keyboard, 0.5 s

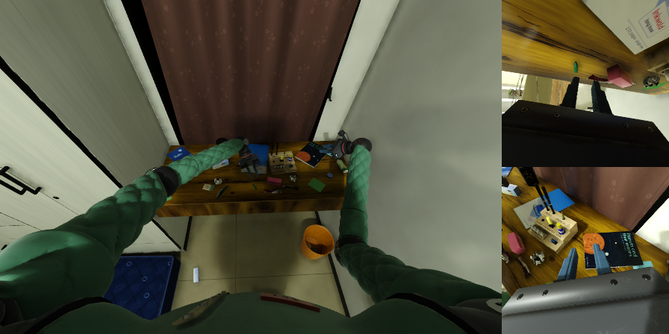R 421 728 763, -55 61 58, 61 -18 77, 29. L 21 847 658, 37 77 -52, 91 -19 37, 24. Base. Camera 911, 0 76 65, 100 0 0

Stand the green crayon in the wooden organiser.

L> a11 f14 s6 k7 q4 j8
